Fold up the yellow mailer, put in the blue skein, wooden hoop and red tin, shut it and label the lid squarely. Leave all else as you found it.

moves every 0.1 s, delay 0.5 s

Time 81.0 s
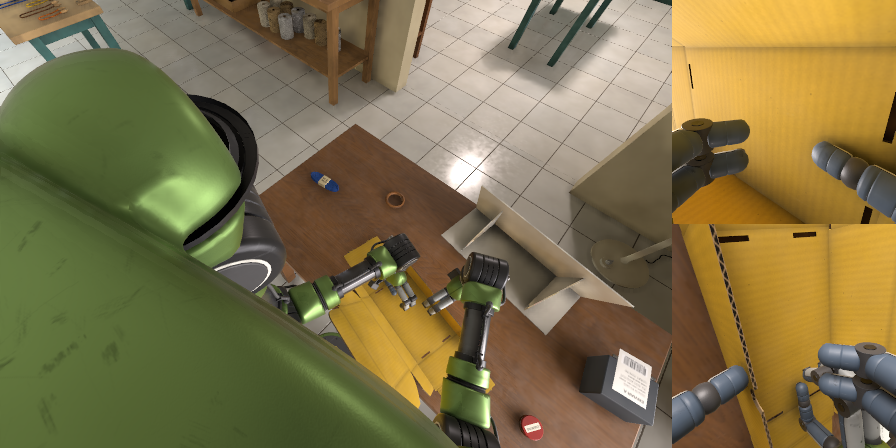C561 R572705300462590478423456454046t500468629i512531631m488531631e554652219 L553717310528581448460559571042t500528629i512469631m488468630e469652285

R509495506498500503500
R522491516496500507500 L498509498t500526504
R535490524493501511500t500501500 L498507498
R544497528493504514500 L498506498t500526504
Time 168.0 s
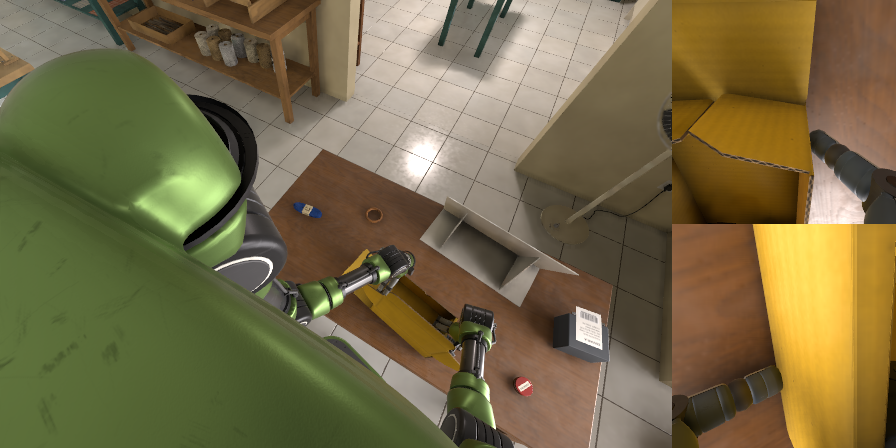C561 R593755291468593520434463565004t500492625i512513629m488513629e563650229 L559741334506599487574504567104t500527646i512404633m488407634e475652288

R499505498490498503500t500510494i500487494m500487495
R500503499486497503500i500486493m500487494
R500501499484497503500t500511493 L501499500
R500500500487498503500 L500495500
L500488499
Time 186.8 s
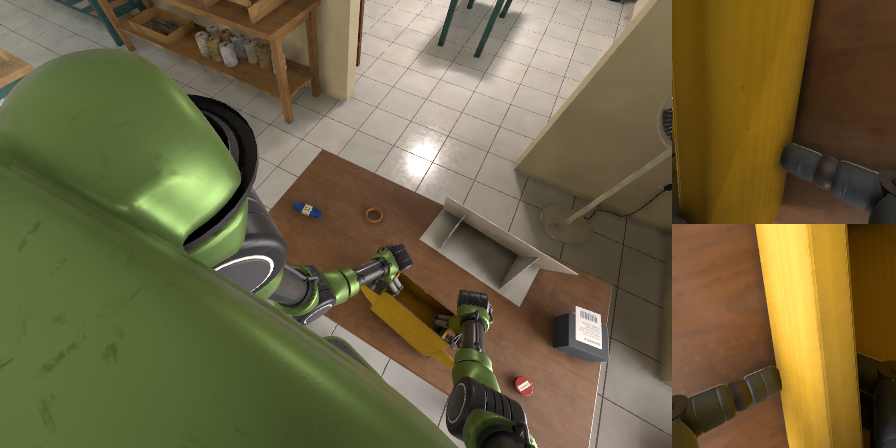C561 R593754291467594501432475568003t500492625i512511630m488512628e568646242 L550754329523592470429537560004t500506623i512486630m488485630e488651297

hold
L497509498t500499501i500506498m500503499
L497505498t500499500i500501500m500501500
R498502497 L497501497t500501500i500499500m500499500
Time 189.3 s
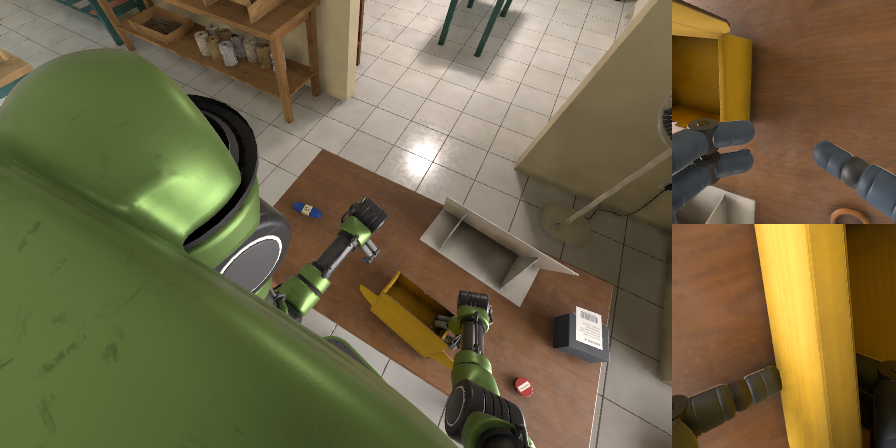C561 R592754290466594501432475569003t500492625i512511630m488512628e567646239 L518710349521595477429531563039t500529630i512472630m488472631e468652280

hold
hold
hold
hold
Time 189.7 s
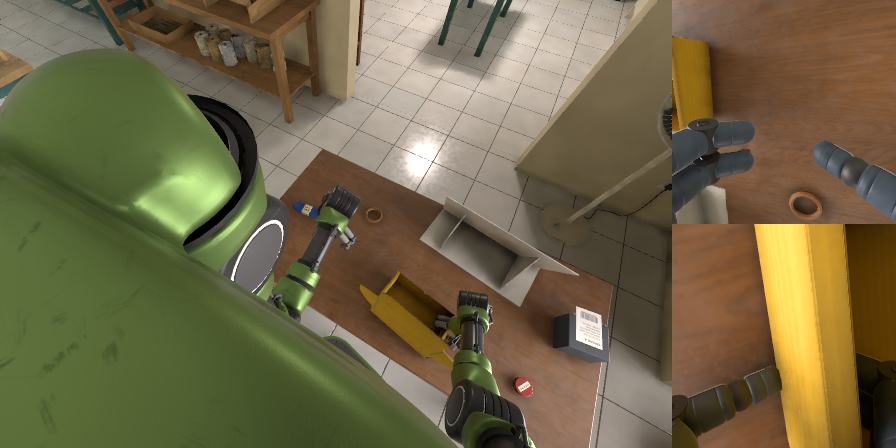C561 R592754290466594501432475569003t500492625i512511630m488512628e567646239 L504711358520596481429527565039t500529630i512472630m488472631e469652279

R497497496500501501500
R495493494500504501500
R489493487499514501500
R482495480499524501500
R476497475499532501500
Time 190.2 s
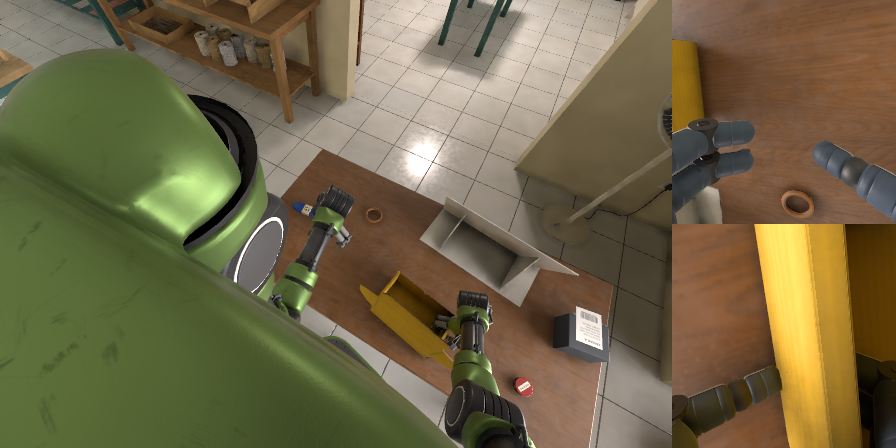C561 R592754290466594501432475569003t500492625i512511630m488512628e567646239 L502711359520596482429526565039t500529630i512472630m488472631e469652278

R471499473499536500500m500492499
R467499475499538500500
R465499479499539500500
R463499483500539501500
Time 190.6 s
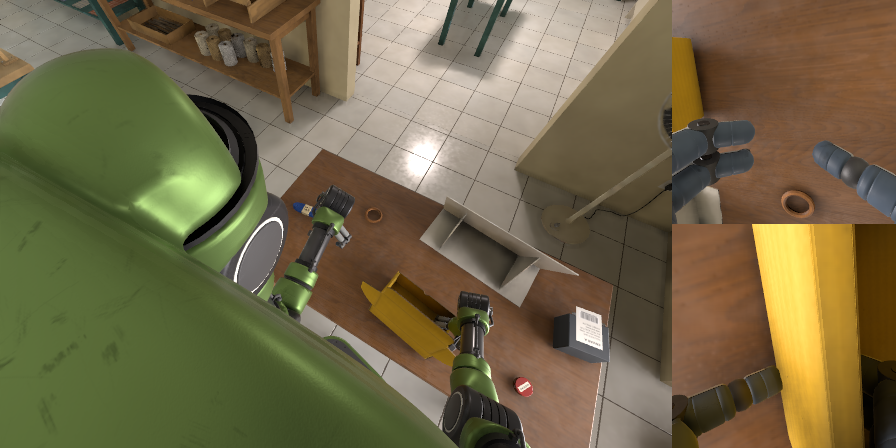C561 R590753288466594503437475573003t500492625i512511630m488512630e564648234 L502711359519597482429526565039t500529630i512472630m488472631e468652278

R462499487500540501500m500491498
R461499490500540501500
R461499494500539501500
R460499498500539501500
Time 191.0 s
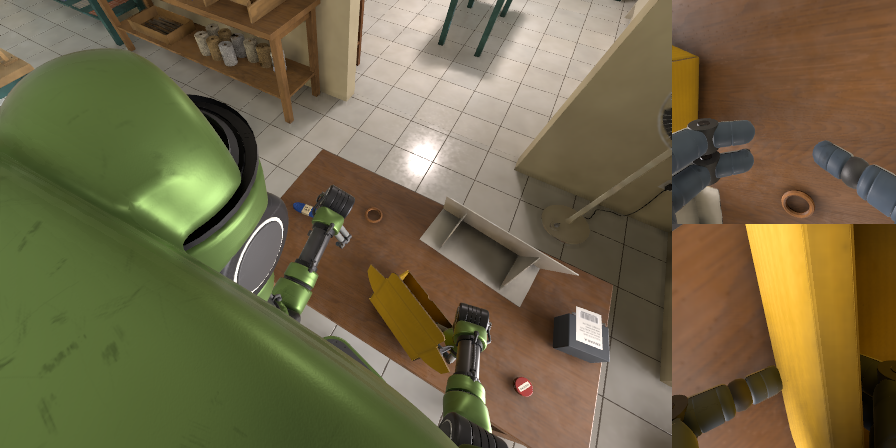C561 R582752281470594515468475591003t500492625i512511629m488513630e558651222 L502711359519597482429526565039t500529630i512472630m488472631e469652279

R461500503500539501500i500487491m500490496
R461500507500540500500
R462500511500540501500
R463499515500540501500
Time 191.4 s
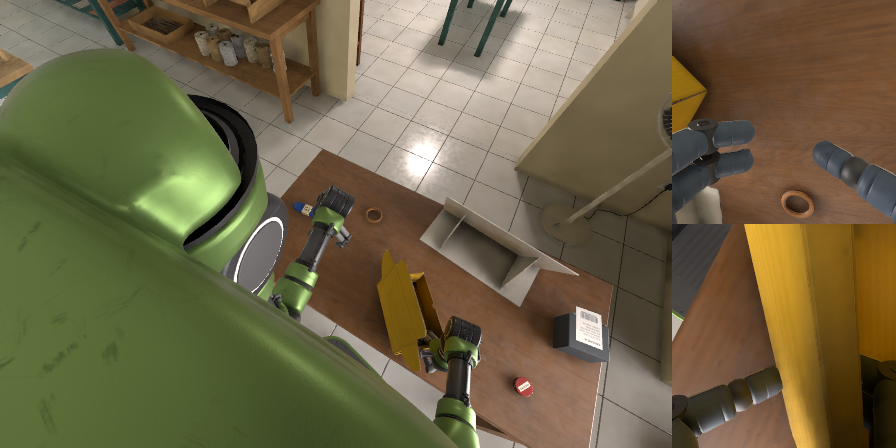C561 R572752278478594525502475597003t500492625i512511629m488513630e553652213 L502711359519597482429526565039t500529630i512472630m488472631e469652279

R465499518500539501500
R468499522500539501500
R470499526501539501500
R473499529501539501500
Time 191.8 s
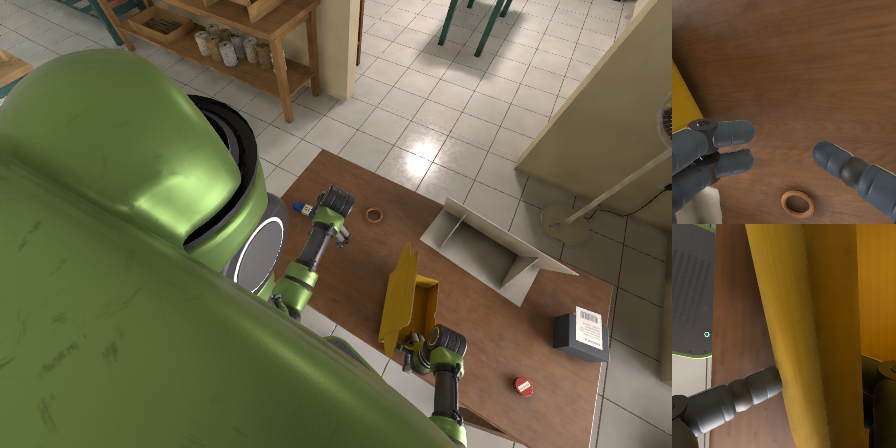C561 R559752279492594532546475585003t500492625i512511629m488513630e550652204 L502711360519597482429526565039t500529630i512472630m488472631e469652279

R475499531501540501500
R479499533500540501500t500513491i500487493m500490496
R482500535500540501500
R486499537500539500500
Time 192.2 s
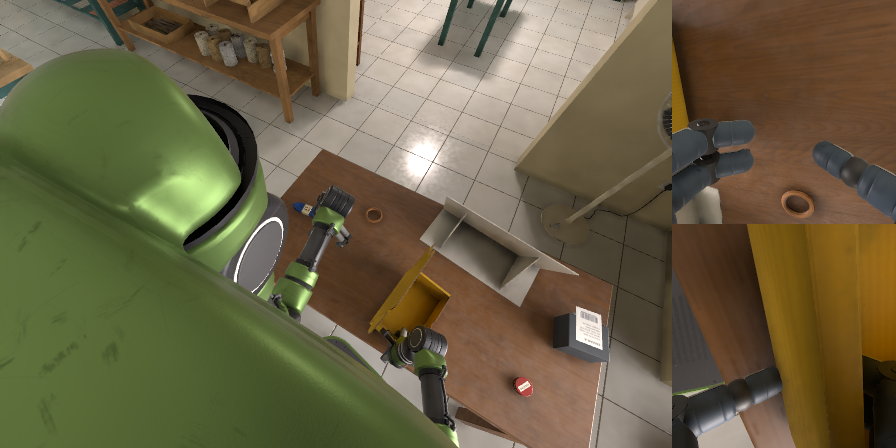C561 R549752285505595532576475560003t500492625i512511629m488512630e551652203 L502711360519597482429526565039t500529630i512472630m488472631e469652279

R489499537501539500500
R494499538501539500500
R498499538501539500500m500489495
R502499538501539501500
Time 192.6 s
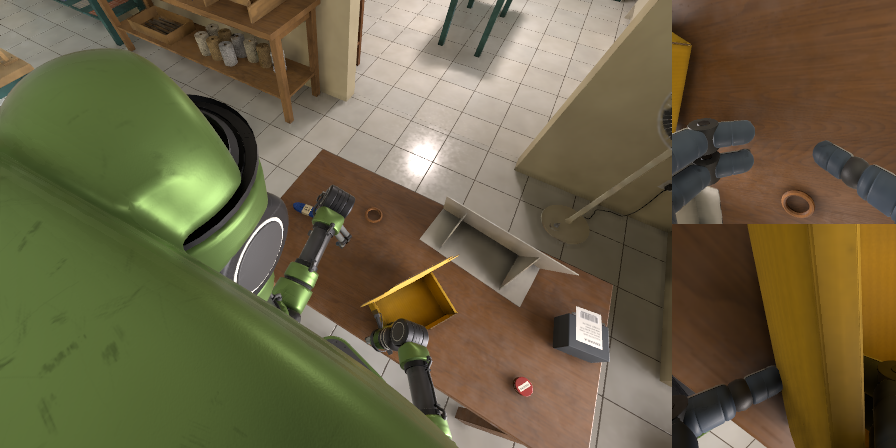C561 R543752294518594528594475524003t500492625i512511630m488512630e551652209 L502711360519597483429526565039t500529630i512472630m488472631e469652279

R506499538501539500500
R510499536501538500500
R512500533500536500500
R510502524500527500500
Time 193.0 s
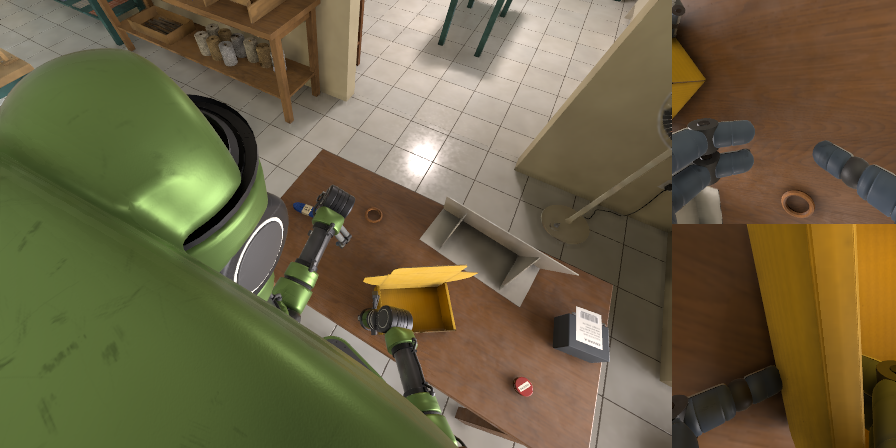C561 R540752305528594518595474484003t500492625i512511630m488512630e550652220 L502711359519597482429526565039t500529630i512472630m488472631e469652279

R507505515501518500500 L500499499
R503505506501509500500
hold
R501501500
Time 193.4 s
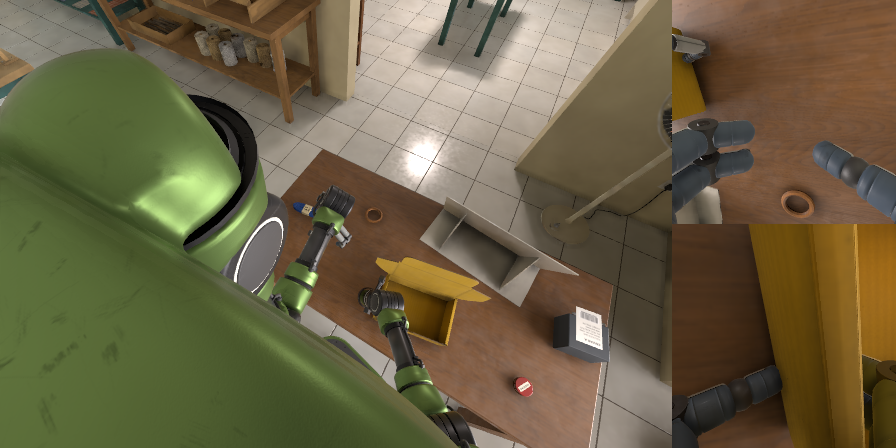C561 R542752317533594505581474447003t500492625i512511630m488512630e548649234 L502711359519597482429526565039t500529630i512472630m488472631e469652278

hold
hold
R501499499t500507496i500494496m500494498 Lt500509505i500492505m500492505
R500497499t500499500i500499500m500499500 Lt500510510i500491510m500491510
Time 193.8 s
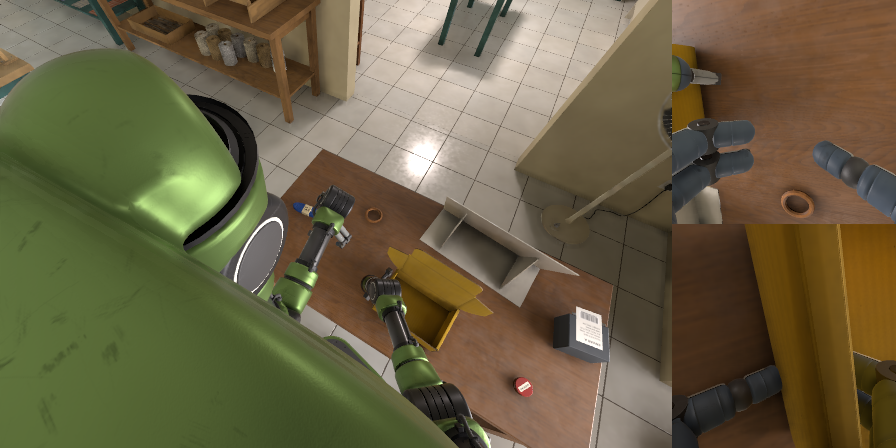C561 R544754322533594498569475432003t500491625i512511630m488512629e547647240 L502711359519597482429526565039t500529630i512472630m488472631e469652278

R500495499t500498500i500501500m500501500
R500492499t500498500i500503500m500502500 Lt500506507i500493507m500493507
R500487498t500497499i500504499m500504500 Lt500504503i500496503m500496503
R500481498t500492501i500510499m500508500
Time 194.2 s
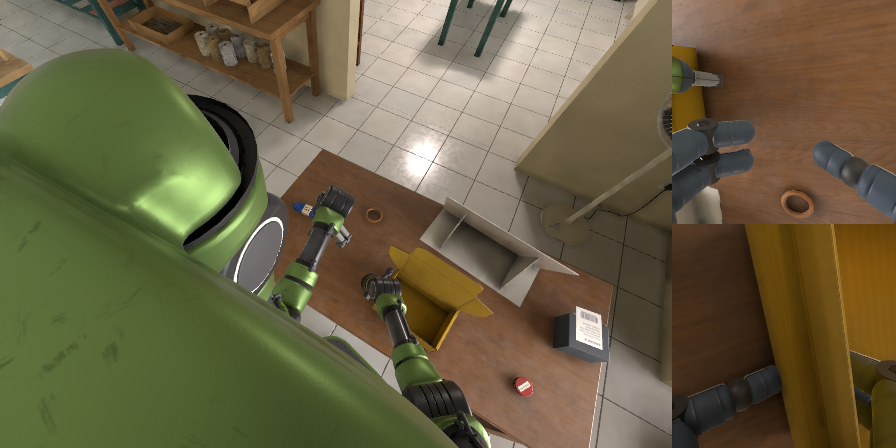C561 R544754322533594498569475432003t500491625i512511630m488512629e547647241 L502711359519597482429526565042t500530631i512471632m488471632e469652279

R501471498t500482502i500514499m500517500 Lt500501500
R502462497t500485503i500512500m500512501
R503452497m500507501
R504449496
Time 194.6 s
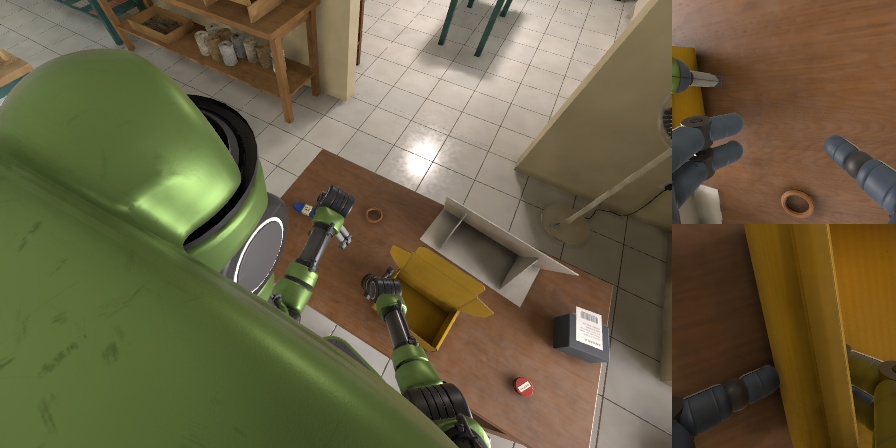C561 R544752322533594499569475432009t500488626i512514631m488515629e547647239 L502711359519596482429526565063t500541641i512460642m488460642e469652278

R503455496t500499501
R503466497
R502479498
hold
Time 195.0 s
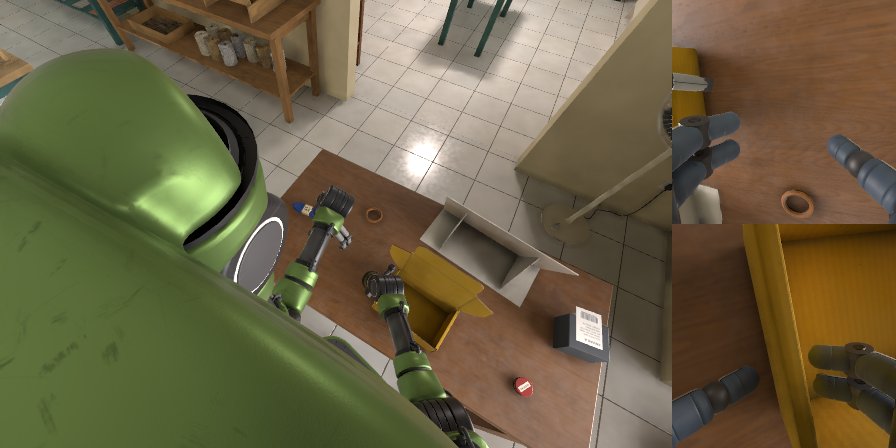C561 R545742322533594499569475432038t500472628i512526630m488528630e548649232 L502711359519596482429526565065t500542641i512460642m488459642e469652278

hold
hold
hold
hold
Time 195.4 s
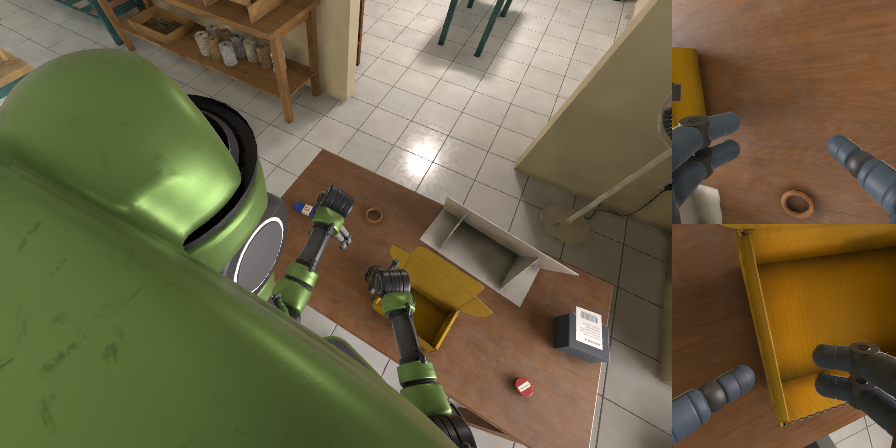C561 R546730321533594499569475432039t500471629i512527630m488528630e549651227 L502711360519597482429526565065t500542641i512460642m488459642e469652279

hold
hold
L500499498
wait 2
B499502499
B494508495
B488516490
R497499499 L497499499 B481525484
B475534479
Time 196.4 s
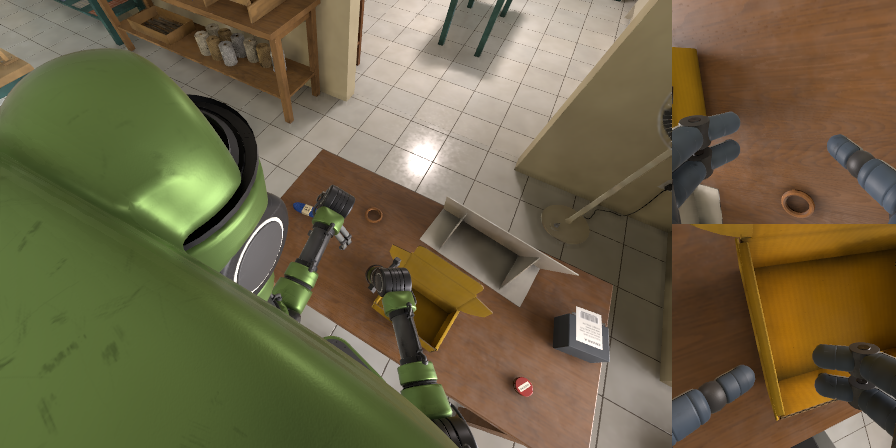C561 R546729321533594499569475432039t500471629i512527630m488528630e549651227 L502711359519597482429526565065t500542641i512460642m488459642e469652278

B470542475
B466548472
B463552469
B461555466
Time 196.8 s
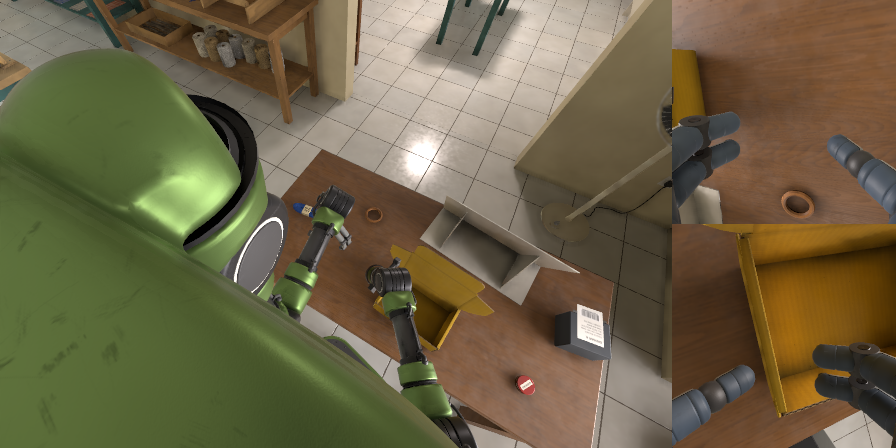C561 R544729321533594499569475432039t500471629i512527630m488528630e545651226 L501711359519597483429526565065t500542641i512460642m488459642e465652279

B460557465
B460557465
B461556466
B462554467
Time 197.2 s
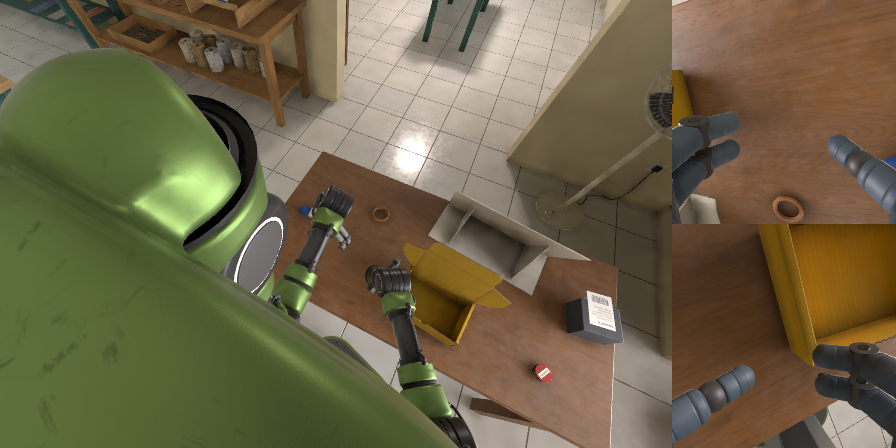C561 R545729321533594499569475432039t500471629i512527630m488528630e549651227 L501711359519597483429526565065t500542641i512460642m488459642e468652279

B464551469
B468545472
B473538477
B478530482
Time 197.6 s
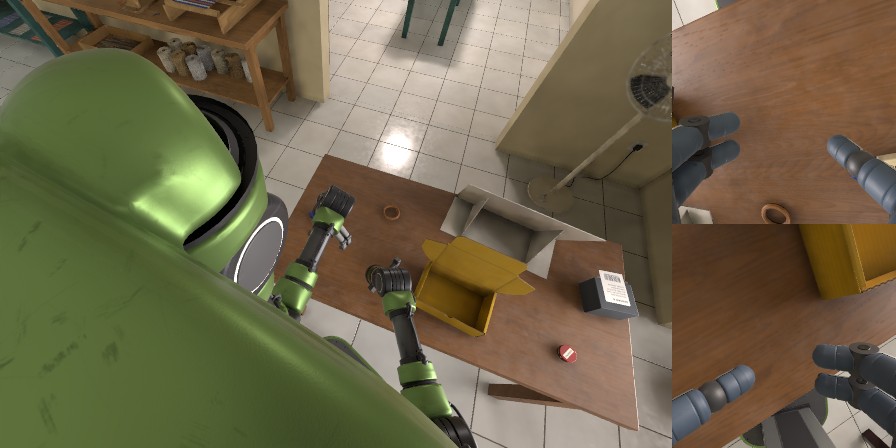C561 R546729321533594499569475432039t500471629i512527630m488528630e546651227 L502711359519597482429526565065t500542641i512460642m488459642e466652279

B484522486
B491513491
hold
hold
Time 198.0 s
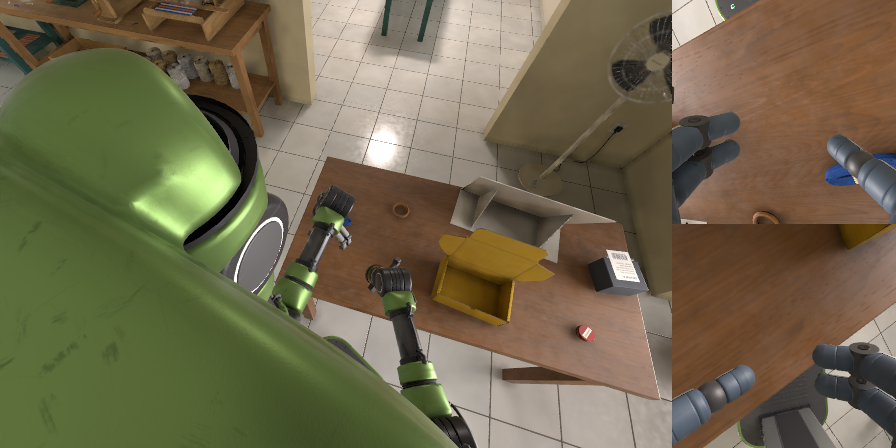C561 R547729321534594499569475432039t500471629i512527630m488528630e549651226 L503711359520596482429526565065t500542641i512460642m488459642e469652279

hold
hold
hold
hold
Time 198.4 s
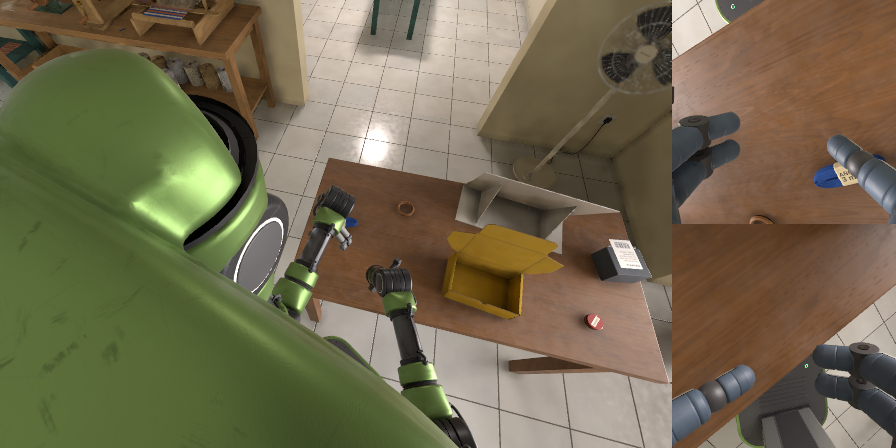C561 R547729321534594499569475432039t500471629i512527630m488528630e551651226 L503711359520596483429526565065t500542641i512460642m488459642e470652278

hold
hold
hold
L501502505501504501500
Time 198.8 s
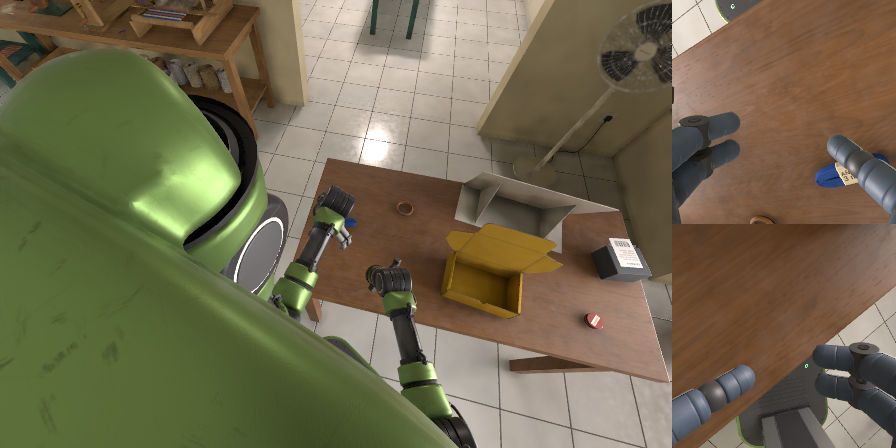C561 R545729321533594499569475432039t500471629i512527630m488528630e548651227 L501711359519597482429526565065t500542641i512460642m488459642e468652278

L501505513503509501500
L500511528506517502500
L500516542509526503500
L500521554512533504500
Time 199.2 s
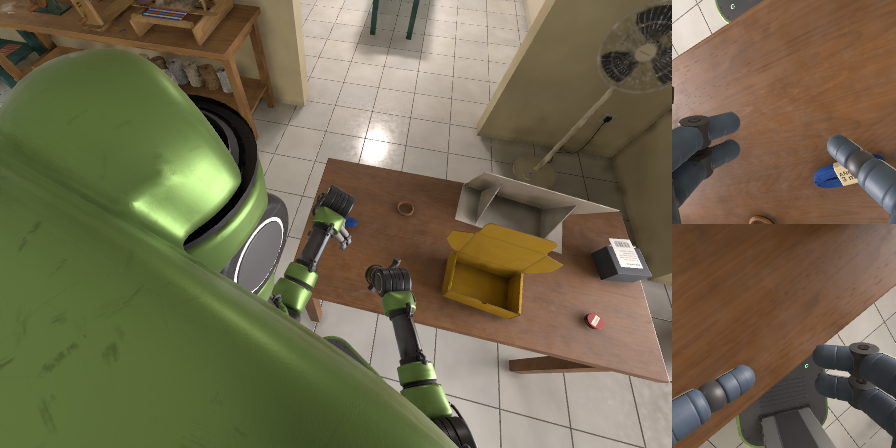C561 R546729321533594499569475432039t500471629i512527630m488528630e550651227 L502711359520596482429526565065t500542641i512460642m488459642e469652278

L501524560514537504500
L501525564515539505500
L501525565515540505500
L500524564515539505500
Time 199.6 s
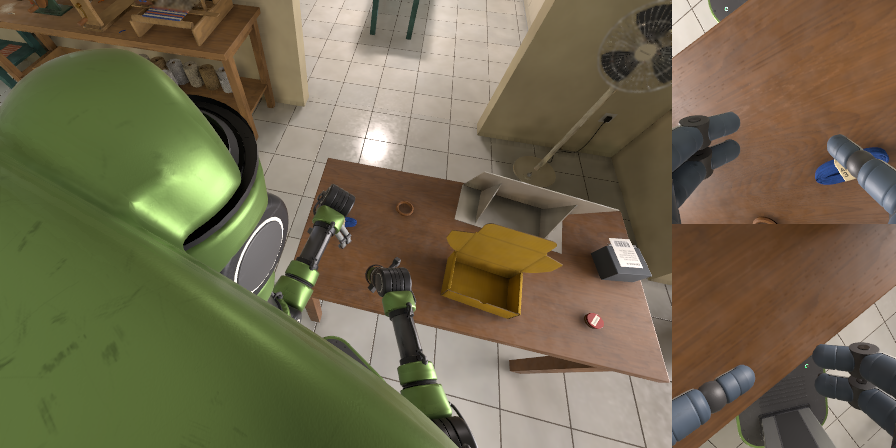C561 R546729321533594499569475432039t500471629i512527630m488528630e549651227 L502713364517597484436523573065t500542641i512460642m488459642e470652282

L500523560514537504500
L500518549512530503500
L500513536510522502500
L500507521507513501500
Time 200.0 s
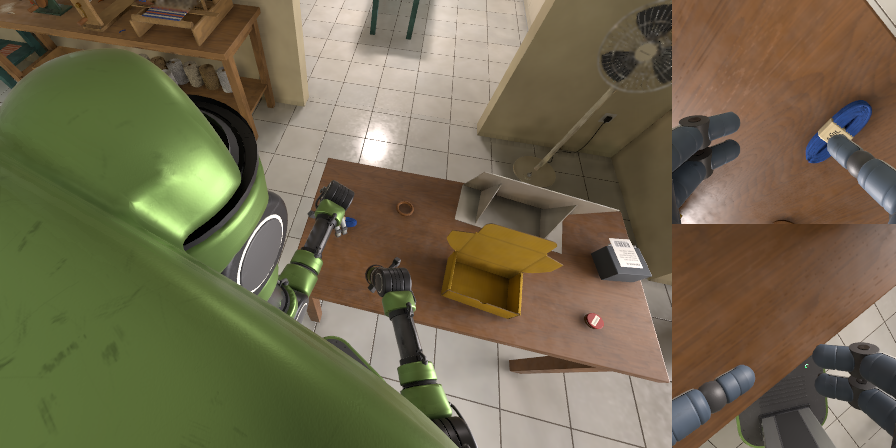C561 R546729321533594499569475432039t500471629i512527630m488528630e549651226 L502721382507599492468510594065t500542641i512460642m488459642e474652291

hold
hold
hold
hold
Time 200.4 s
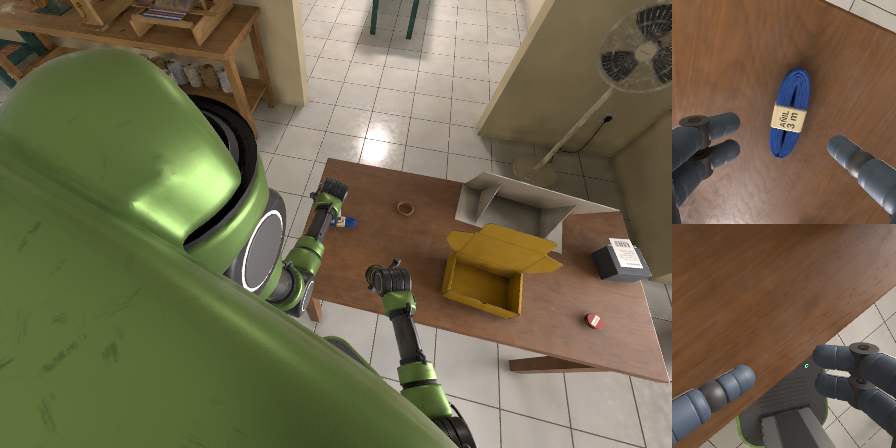C561 R546729321533594499569475432039t500471629i512527630m488528630e549651226 L502728400502600503504497600065t500542641i512460642m488459642e477651301

hold
L502504497499500500500
L505509494498500501500
L511519489496499501500
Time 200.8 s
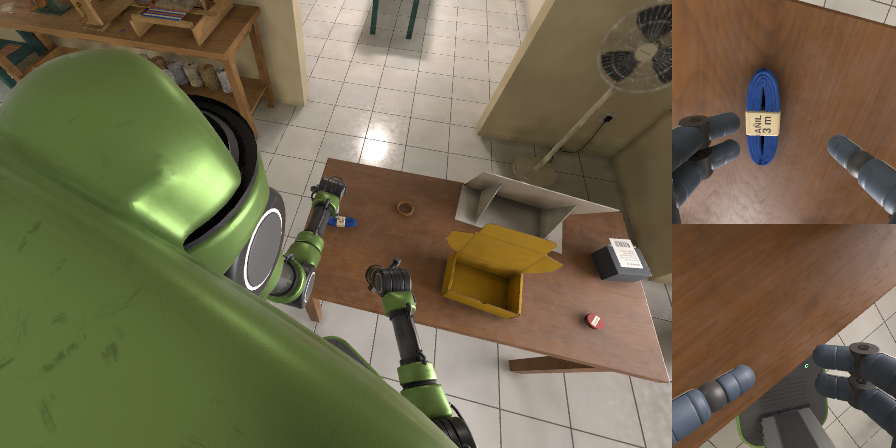C561 R546729321533594499569475432039t500471629i512527630m488528630e549651226 L502729404502600507513493599065t500542641i512460642m488459642e477651303

L516529486495499501500
L517538485495499501500
L515542487496499501500
L509538491
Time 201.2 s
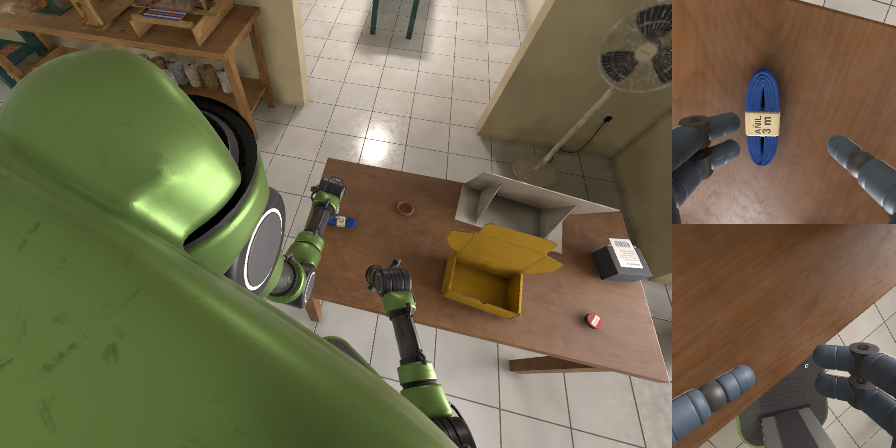C561 R546729321533594499569475432039t500471629i512527630m488528630e549651226 L503730404501600506513494599065t500542641i512460642m488459642e477651303

L505532494
L501523497
L500516498
L500509498
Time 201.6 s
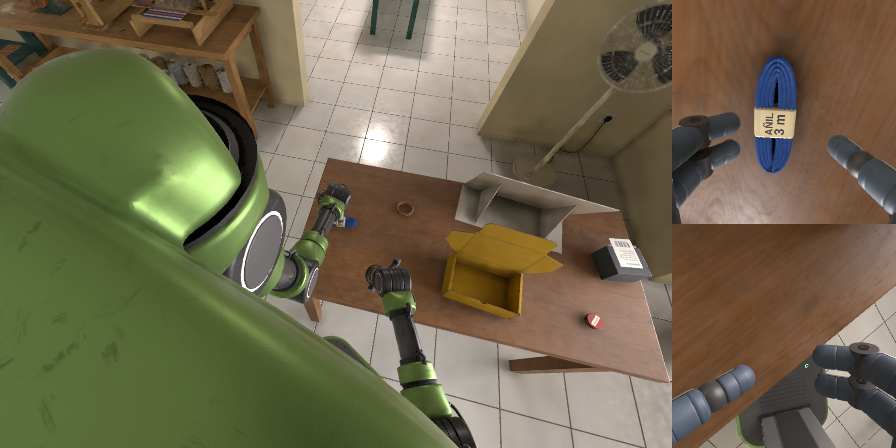C561 R546729321533594499569475432039t500471629i512527630m488528630e549651226 L507741400500600501512499599065t500542641i512460642m488459642e479650307

hold
L500501499
hold
hold
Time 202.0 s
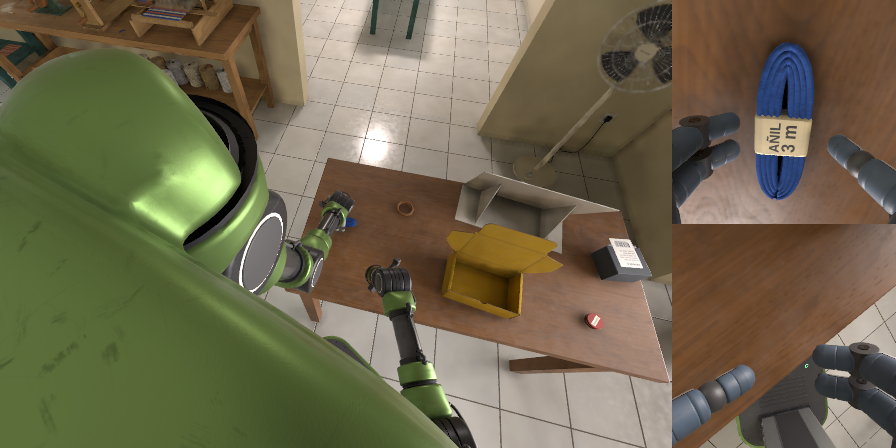C561 R546729321533594499569475432039t500471629i512527630m488528630e549651226 L508750399500600500511500599065t500542641i512460642m488459642e481648312

hold
hold
L500499499t500496494i500504494m500504494
L500500499t500488489i500512489m500512489
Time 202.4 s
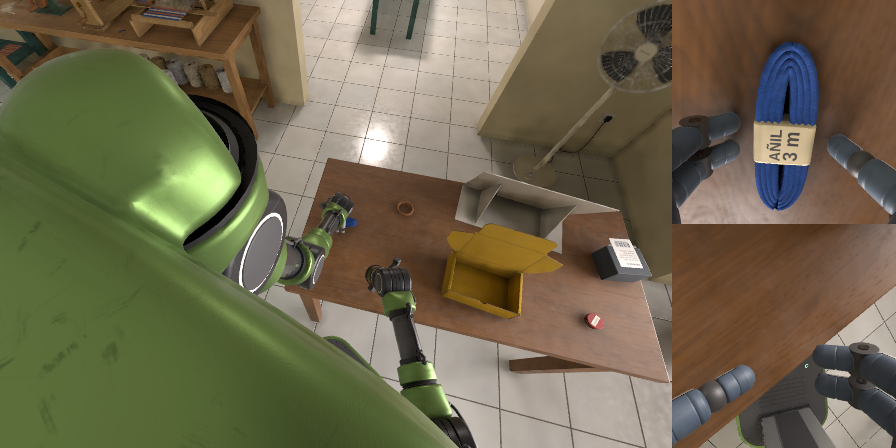C561 R546729321533594499569475432039t500471629i512527630m488528630e549651226 L508751399500600500511500599065t500542641i512460642m488459642e482648313

L500501499t500488490i500512490m500512490
L500502499t500489494i500511494m500511494
L500503499t500500501i500499501m500498501
L500503498t500498501i500500502m500499502
L500502498t500495500i500502501m500501501
Li500504500m500503500
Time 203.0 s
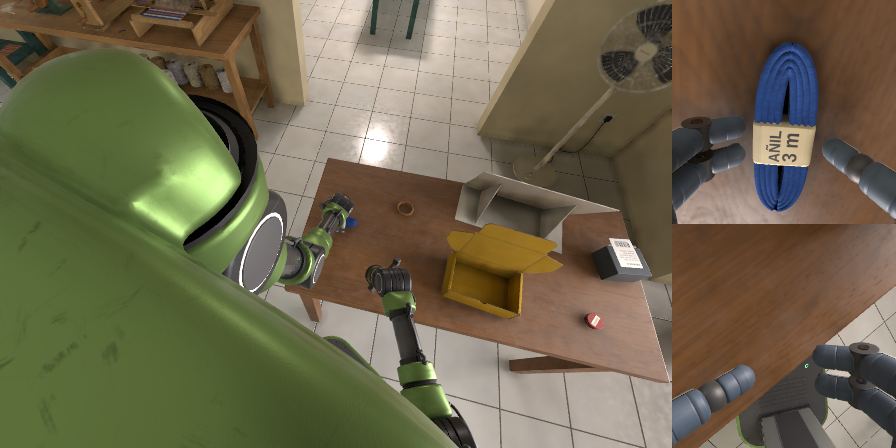C561 R546729321533594499569475432039t500471629i512527630m488528630e549651226 L508751399500600500511500599049t500534632i512468633m488468633e482648313

L500501498t500495498i500504499m500504499
hold
hold
Li500504498
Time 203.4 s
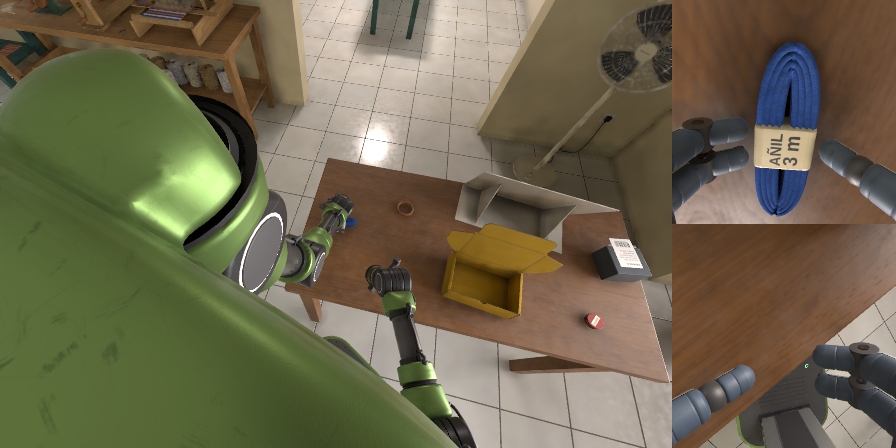C561 R546729321533594499569475432039t500471629i512527630m488528630e549651226 L508752399500600500511500599047t500533633i512468634m488468634e482647314

Lm500503498
hold
R500499498 L500499498
R503499495 L500495498
R508498490 L500489499
R518496481 L500479499
R527494472 L500468499t500495498
R539493460 L500459499
R548491451 L500455498
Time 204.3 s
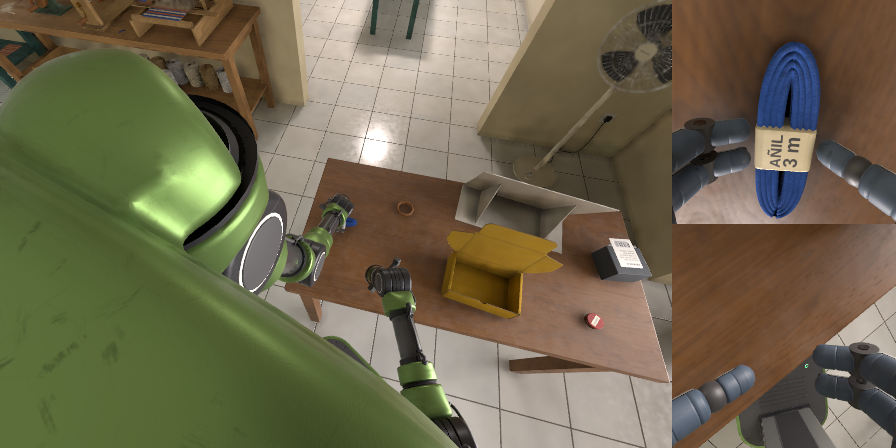C561 R546729321533594499569475432039t500471629i512527630m488528630e549651226 L508752399500600500511500599045t500532632i512469633m488469633e482647314

R554490444 L500460498
R557489440 L500470498
R558489440 L500482499
R557489442 L500490499
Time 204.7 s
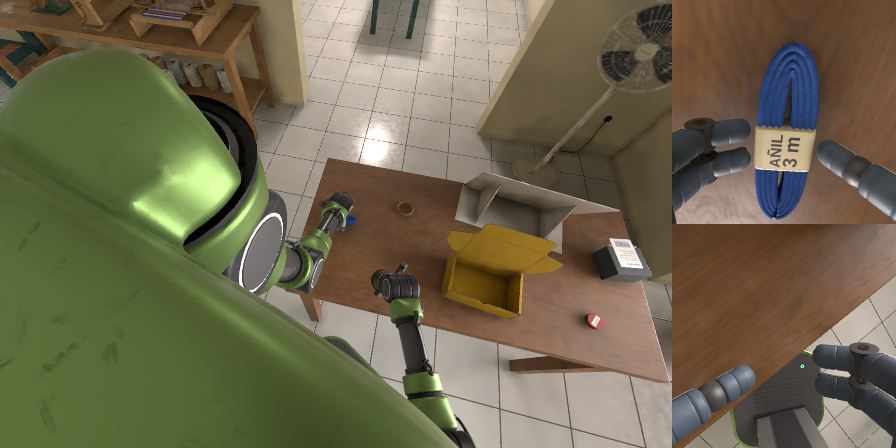C561 R553728314533594499569475432039t500471629i512527630m488528630e551652218 L508745399500600500511500599045t500531631i512469633m488469632e480649309

R551490447
R543492455
R532494466
R522496476
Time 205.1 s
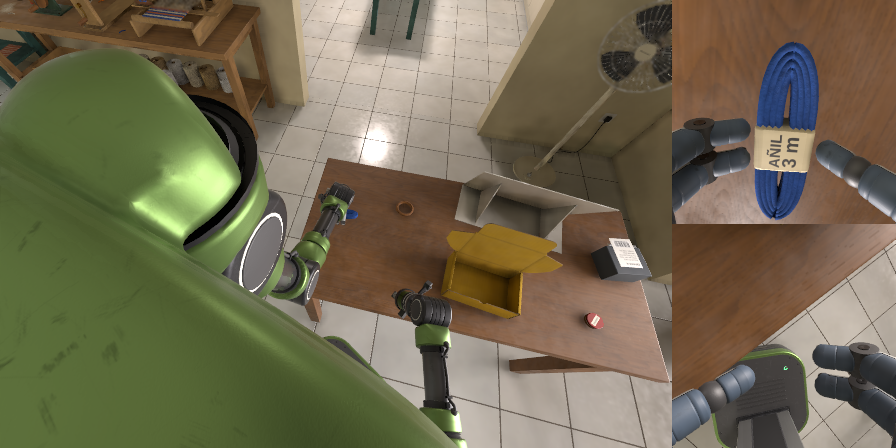C561 R569725297533595499569476432039t500471629i512527630m488528630e550652202 L508735399500600500511500599045t500531631i512469633m488469632e479650305

R513497486
hold
hold
hold
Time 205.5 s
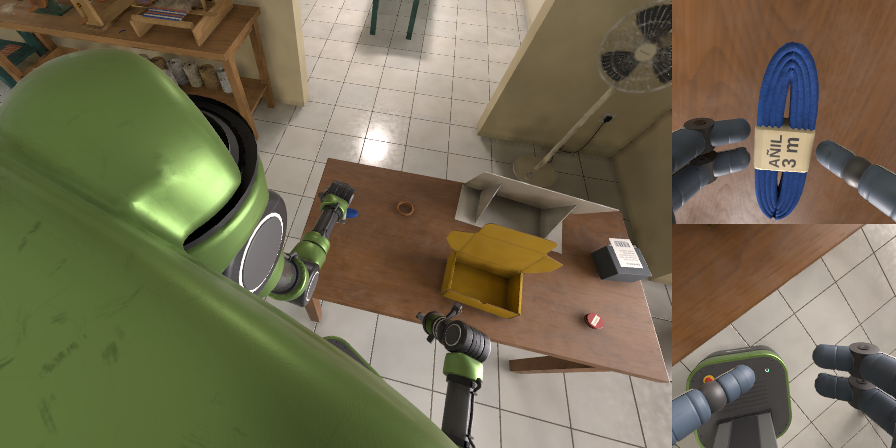C561 R584722283533595499569476432039t500471629i512527630m488528630e544651193 L508734399500600500511500599045t500531631i512469633m488469632e479650304

R500500498
hold
hold
B503496501
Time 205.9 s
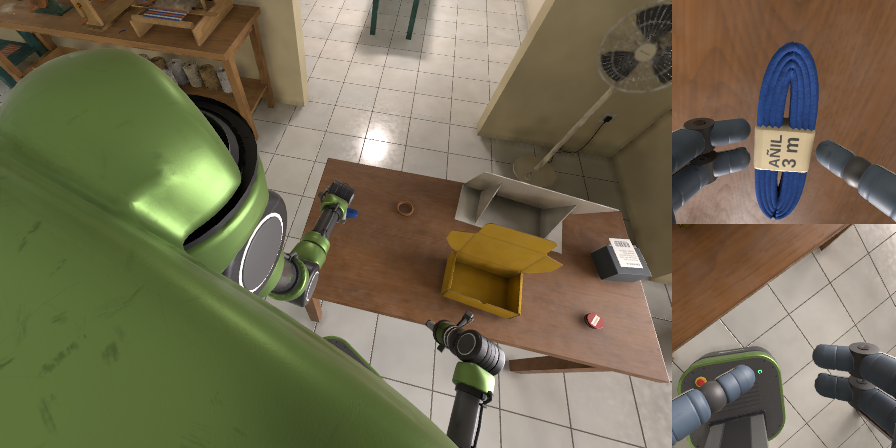C561 R587722280533594499569475432039t500471629i512527630m488528630e543650192 L508734399500600500511500599045t500531631i512469633m488469632e479650304

Lt500497499i500504498m500503499 B510490502
B518483504
B525476506
B531469508
B537463509
B541459510
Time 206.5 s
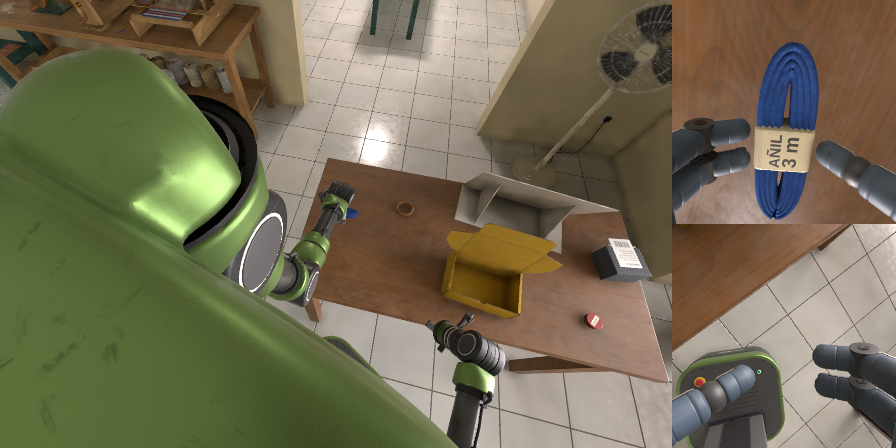C561 R588721279534594499569474432039t500471629i512527630m488528630e545650192 L509734399500600500511500599045t500531631i512469633m488469632e481650305

B545456511
B548453512
B551451512
B551450512
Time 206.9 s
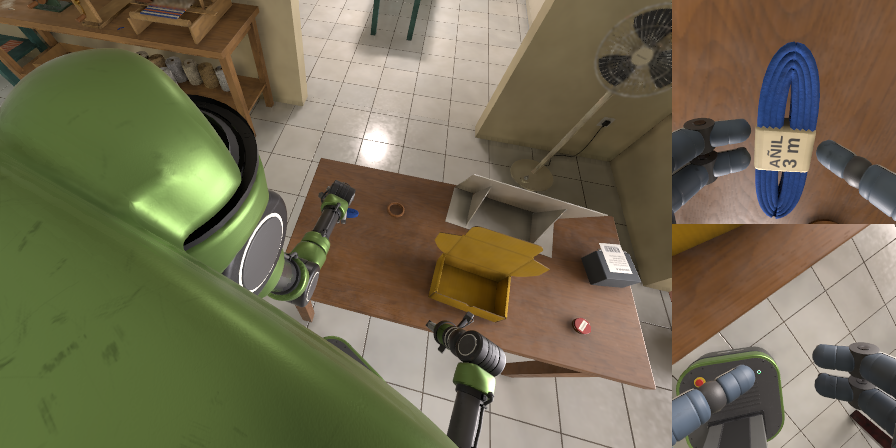C561 R588722279533594499569475432039t500471629i512527630m488528630e543650192 L509734399500600500511500599045t500531631i512469632m488469632e479650304

B551450512
B549451512
B547454511
B543457510
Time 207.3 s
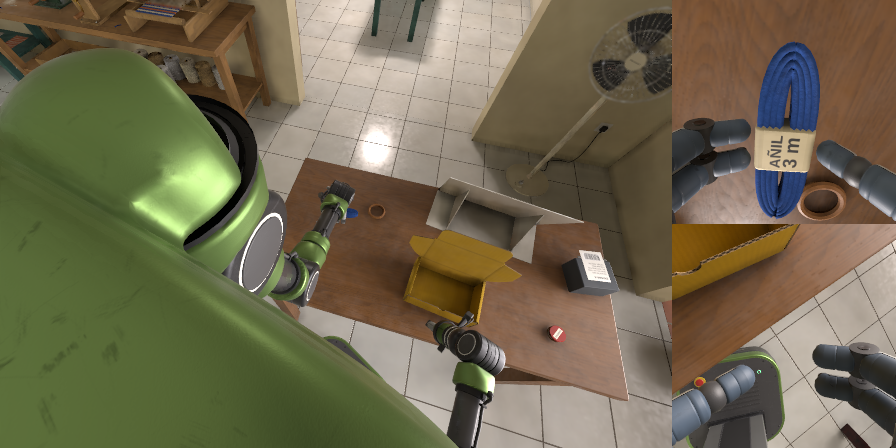C561 R588722280533594499569475432039t500471629i512527630m488528630e543650192 L509734399500600500511500599045t500531631i512469632m488469632e479650305

B539462509
B534467509
B528473507
B521479505
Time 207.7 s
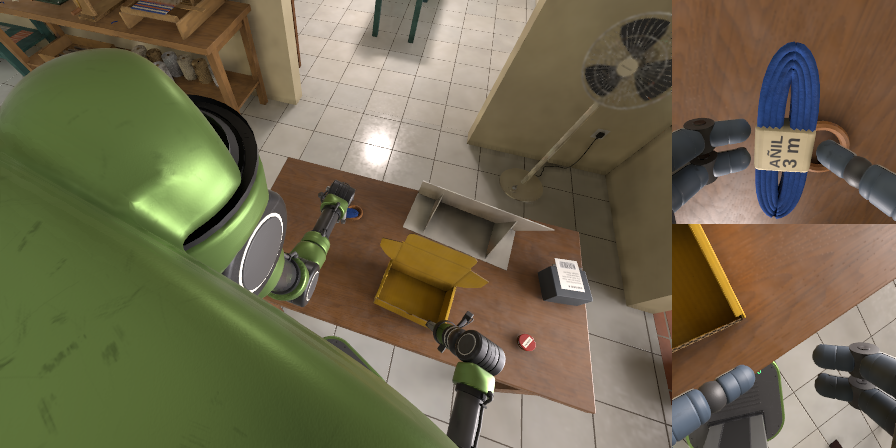C561 R587722279533594499569475432039t500471629i512527630m488528630e541650192 L508734399500600500511500599045t500531631i512469632m488469632e477650304

B513486503
B506494502
hold
hold
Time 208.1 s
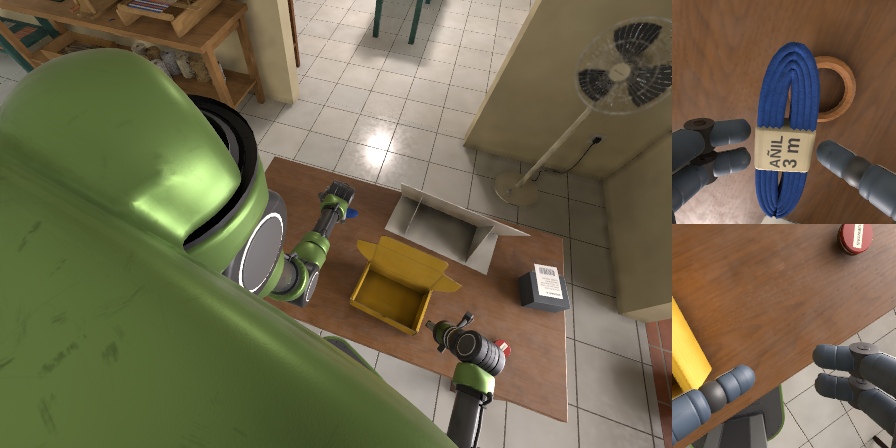C561 R587722279533594499569475432039t500471629i512527630m488528630e541650192 L507734399500600500511500599045t500531631i512469632m488469632e477650304

hold
hold
hold
hold
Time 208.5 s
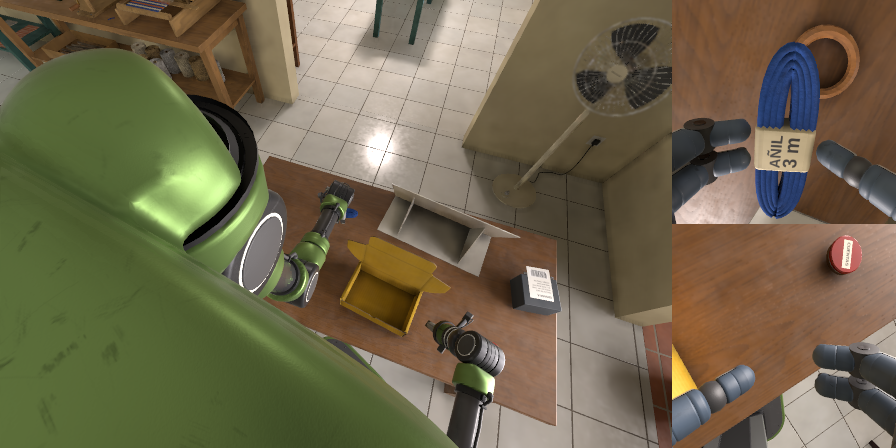C561 R586722279533594499569475432039t500471629i512527630m488528630e541650192 L507734399500600500511500599045t500531631i512469632m488469632e477650304

hold
hold
hold
hold
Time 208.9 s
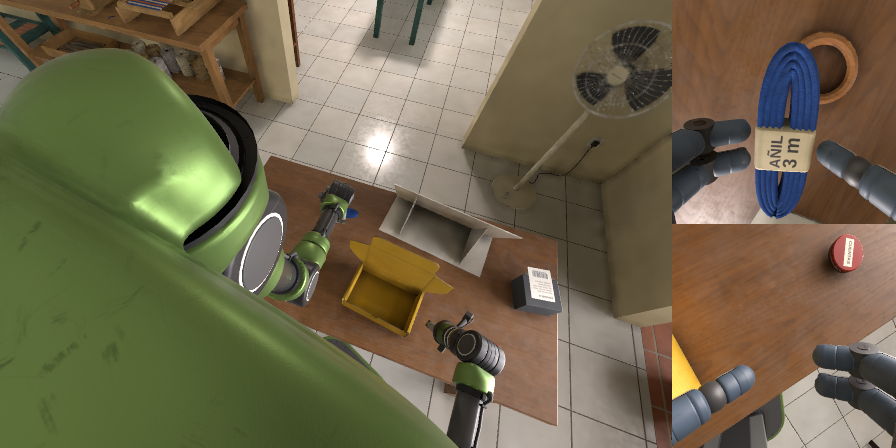C561 R588722279533594499569475432039t500471629i512527630m488528630e543650192 L508734399500600500511500599045t500531631i512469632m488469632e479650304

hold
hold
L499494497
L496486494499499499500
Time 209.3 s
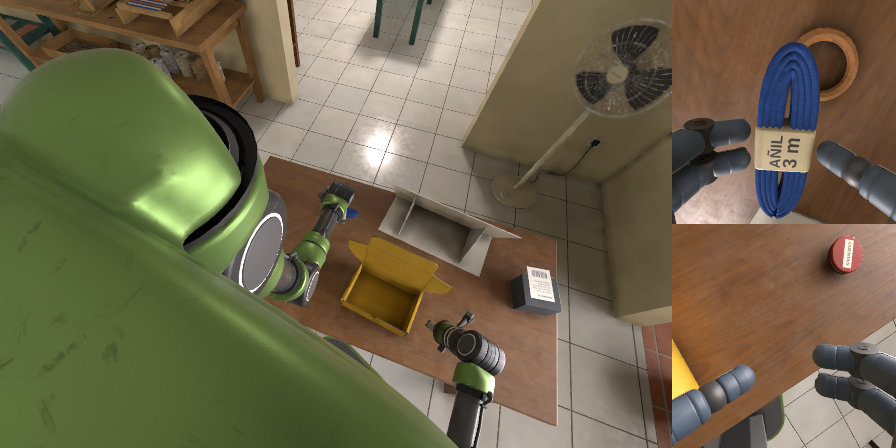C561 R587722279533594499569475432039t500471629i512527630m488528630e542650192 L508734399500600500511500599045t500531631i512469632m488469632e478650304

L492473488497497498500
L488460483495495497500
L484445477493494497500
L482434472492493497500
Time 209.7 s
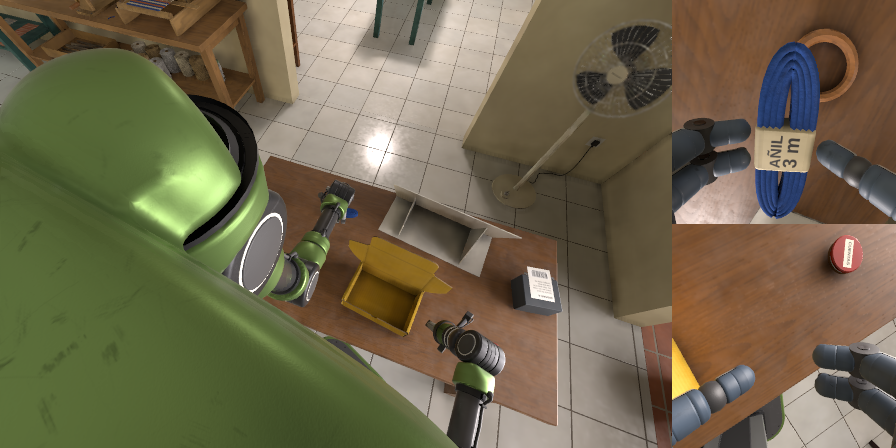C561 R587722279533594499569475432039t500471629i512527630m488528630e542650192 L508734399500600500511500599045t500531631i512469632m488469632e478650304

L481428468491492496500
L481426464490490496500
L482426460489488497500
L485428456489487497500
